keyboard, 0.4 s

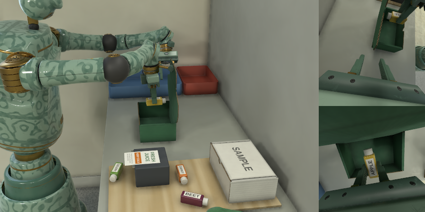R -30 574 1312, 6 100 0, 15 -1 -99, 28. L 31 551 1525, 6 82 -57, -100 0 -10, 44. Base. Camera 714, 0 42 91, 100 1 0

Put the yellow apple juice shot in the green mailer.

R> a3 f53 w54 e3 x3
